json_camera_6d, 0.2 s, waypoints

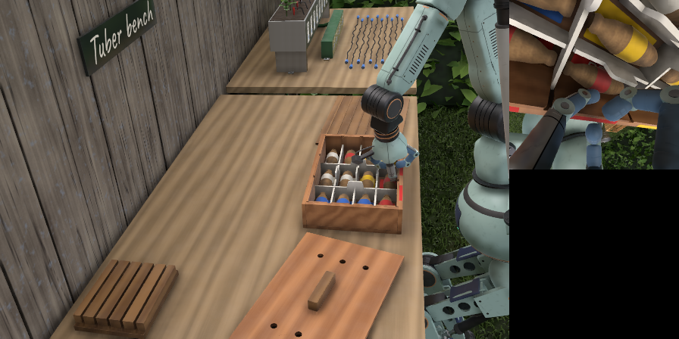R 367 17 1476, 28 69 67, 18 -73 66, 9, tips 0 0 147, 17 9 109, -16 9 108. Base. Camera 846, -9 -86 -50
{"arm": {"position": [0.367, 0.017, 1.476], "rotation": [-0.944, 0.064, 0.323, 0.178, -0.726, 0.665], "gripper": 0.009, "thumb": [0.000, 0.000, 0.147], "index": [0.017, 0.009, 0.109], "middle": [-0.016, 0.009, 0.108]}, "base": [0.000, 0.000, 0.000]}

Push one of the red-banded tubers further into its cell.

{"arm": {"position": [0.367, 0.018, 1.478], "rotation": [-0.945, 0.059, 0.322, 0.182, -0.724, 0.666], "gripper": 0.010, "thumb": [0.000, 0.000, 0.147], "index": [0.017, 0.009, 0.108], "middle": [-0.017, 0.009, 0.108]}, "base": [0.000, 0.000, 0.000]}
